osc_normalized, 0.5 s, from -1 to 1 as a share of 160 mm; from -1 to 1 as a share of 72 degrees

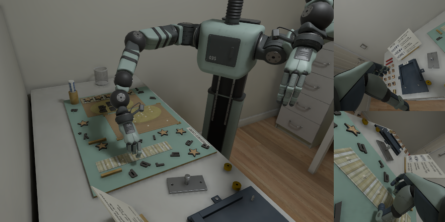R 623 -113 32, 1 0 -100, 50 86 1, 35, tips 13 7 93, 13 72 94, 5 37 62, -8 34 56. L 504 296 347, 0 0 -100, -100 0 0, 81, tips 13 10 103, 18 -89 104, 3 -89 105, -11 -90 102. Base. Camera 1115 298 584, -75 -43 -50, -52 85 5

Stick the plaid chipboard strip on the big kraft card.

[-0.003, -0.011, -0.121, -0.007, 0.006, 0.001, 0.12, 0.000, 0.000, 0.000, 0.000, 0.000, 0.000, 0.000, 0.000, 0.000, 0.000, 0.000, 0.000, 0.000, 0.000, 0.000, 0.000, 0.000, 0.000, -1.00, 0.000, 0.000, 0.000, 0.000, 0.000, 0.000, 0.000, 0.000, 0.000, 0.000, 0.000, 0.000, 0.000, 0.000, 0.000]
